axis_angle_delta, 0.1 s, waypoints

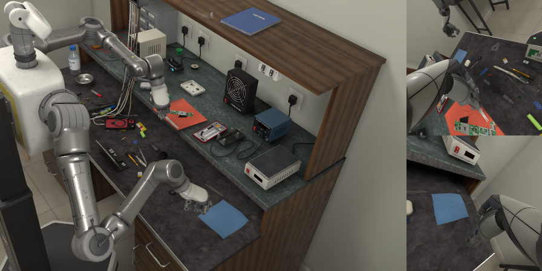R 388 -520 134, 0 0 -100, 69 -72 0, 8, tips 17 33 122, 19 68 124, 7 47 80, -11 44 71. L 557 -63 224, 23 14 -96, 32 93 21, 2, tips 17 -37 122, 19 -63 124, 7 -48 72, -11 -44 64. Base. Camera -344 -1241 1341, 55 55 -63, 75 -65 9

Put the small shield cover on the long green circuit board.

right position: 0.0 0.0 0.0; rotation: 0.01 -0.22 0.98 0.4; gripper: 0.8; thumb: 0.0 -0.1 0.0; index: 0.0 0.0 0.0; middle: 0.0 0.0 0.0; ring: 0.0 0.0 0.0
left position: 2.2 -0.9 0.6; rotation: -0.25 0.09 0.96 11.5; gripper: 0.0; thumb: 0.0 -0.2 0.0; index: 0.1 0.3 -0.2; middle: 0.0 0.0 0.0; ring: 0.0 0.0 0.0
base: 0.0 0.0 0.0
